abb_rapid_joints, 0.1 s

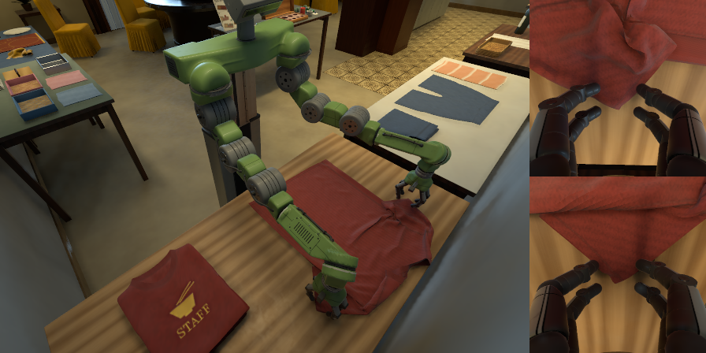R joints 8 50 24 20 38 -115 30, 683 -283 840, -1 0 -100, 100 1 -1, 47, tips 19 -32 147, 18 31 147, -18 31 147, -18 -31 147. L joints 11 48 29 15 37 -113 26, 676 312 840, 0 0 -100, -100 0 0, 46, tips 18 31 146, 18 -31 146, -18 -31 146, -18 31 147. Torso joints 645. Base. Camera 771 -603 1694, -52 47 -71, 69 73 -2
T_ROB_R: MoveAbsJ [8.0,49.6,24.4,19.6,37.9,-114.8,29.6], vmax, fine, tool0;
T_ROB_R: g_MoveTo 47.2;
T_ROB_R: Set_thumb [18.5,-31.8,146.8];
T_ROB_R: Set_index [18.4,31.4,146.5];
T_ROB_R: Set_middle [-18.4,31.5,146.8];
T_ROB_R: Set_ring [-18.4,-31.4,146.7];
T_ROB_L: MoveAbsJ [10.9,48.2,29.3,14.9,37.0,-112.8,26.3], vmax, fine, tool0;
T_ROB_L: g_MoveTo 46.4;
T_ROB_L: Set_thumb [18.3,31.5,146.4];
T_ROB_L: Set_index [18.4,-30.9,146.4];
T_ROB_L: Set_middle [-18.4,-31.0,146.2];
T_ROB_L: Set_ring [-18.4,31.1,146.7];
Set_torso [645.3];
Set_base [0.0,0.0,0.0];

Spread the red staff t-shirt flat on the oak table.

T_ROB_R: MoveAbsJ [7.9,50.2,21.6,19.9,36.4,-111.5,28.5], vmax, fine, tool0;
T_ROB_R: g_MoveTo 48.3;
T_ROB_R: Set_thumb [18.5,-31.2,146.8];
T_ROB_R: Set_index [18.4,31.8,146.5];
T_ROB_R: Set_middle [-18.4,31.8,146.8];
T_ROB_R: Set_ring [-18.4,-31.8,146.7];
T_ROB_L: MoveAbsJ [10.8,49.2,25.8,15.4,35.4,-109.9,24.9], vmax, fine, tool0;
T_ROB_L: g_MoveTo 47.6;
T_ROB_L: Set_thumb [18.3,30.9,146.5];
T_ROB_L: Set_index [18.4,-31.9,146.4];
T_ROB_L: Set_middle [-18.4,-32.0,146.2];
T_ROB_L: Set_ring [-18.4,31.8,146.7];
Set_base [-0.1,-0.1,0.0];
